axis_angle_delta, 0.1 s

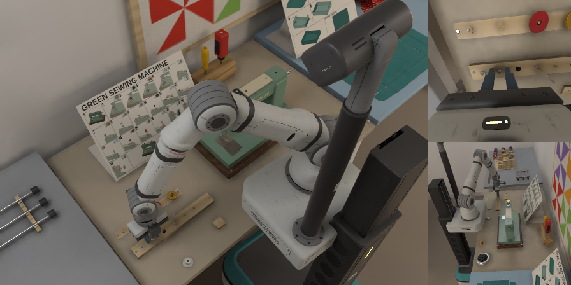R 238 487 814, -1 -1 -100, 7 -100 1, 23. Base. Camera -357 694 2079, 49 -37 -79, -60 -80 0

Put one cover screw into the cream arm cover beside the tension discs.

position: -0.2 0.0 -0.5; rotation: 0.64 0.77 0.00 0.1
base: 0.0 0.0 0.0
